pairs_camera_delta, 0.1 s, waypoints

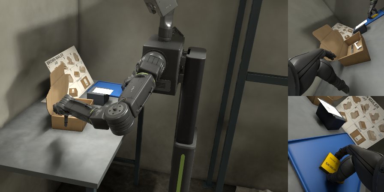R -108 -34 2150, -7 92 39, -99 -1 -16, 45, tips 13 6 104, 20 64 105, 6 64 105, -8 33 52, -17 33 47. L -380 98 1472, -21 73 65, 38 68 -63, 81, tips 12 11 103, 20 -89 104, 6 -89 105, -9 -34 56, -18 -33 51. Base. Camera 1699, 7 -92 -39

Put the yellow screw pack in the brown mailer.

R: position x=+1 y=-7 z=-3 grip=-14 thumb thumb_x=+1 thumb_y=+15 thumb_z=-2 index index_x=-1 index_y=-8 index_z=-2 middle middle_x=+0 middle_y=-7 middle_z=-2 ring ring_x=+0 ring_y=+0 ring_z=-2 little little_x=+1 little_y=+0 little_z=+0 | L: position x=+0 y=+0 z=-1 thumb thumb_x=+0 thumb_y=-1 thumb_z=+1 index index_x=+0 index_y=+0 index_z=+0 middle middle_x=+0 middle_y=+0 middle_z=+0 ring ring_x=+0 ring_y=+0 ring_z=+1 little little_x=+0 little_y=+0 little_z=+0 | base forward=+0 left=-1 turn_left=+0.0
